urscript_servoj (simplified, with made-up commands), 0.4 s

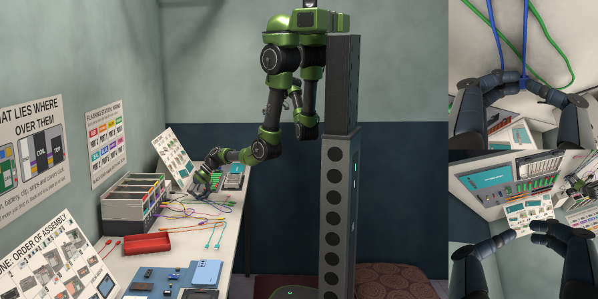R joints 56 3 131 27 -95 -136, 420 -454 346, 57 46 -68, -40 88 26, 19, tips 0 -19 130, 12 17 131, -12 18 130. L joints -25 6 74 -48 -68 -81, 545 99 5, 23 -3 -97, 55 83 11, 7, tips 0 12 129, 12 -13 131, -12 -12 131. Torso joints 729. Base. Camera -522 1917 735, 44 -87 -23, -89 -45 -3
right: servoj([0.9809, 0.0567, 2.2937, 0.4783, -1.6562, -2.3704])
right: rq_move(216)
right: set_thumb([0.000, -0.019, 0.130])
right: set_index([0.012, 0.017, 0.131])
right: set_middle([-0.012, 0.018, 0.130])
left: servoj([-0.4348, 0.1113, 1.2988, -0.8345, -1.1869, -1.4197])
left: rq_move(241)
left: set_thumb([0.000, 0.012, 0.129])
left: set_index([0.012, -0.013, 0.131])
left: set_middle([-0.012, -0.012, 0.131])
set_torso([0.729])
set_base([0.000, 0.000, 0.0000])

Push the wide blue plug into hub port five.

right: servoj([0.9818, 0.0565, 2.2946, 0.4791, -1.6569, -2.3705])
right: set_index([0.012, 0.018, 0.131])
left: servoj([-0.4345, 0.0913, 1.3636, -0.8211, -1.2167, -1.4553])
left: rq_move(255)
left: set_thumb([0.000, 0.005, 0.125])
left: set_index([0.012, -0.006, 0.127])
left: set_middle([-0.012, -0.005, 0.128])
set_base([0.000, 0.000, -0.0006])
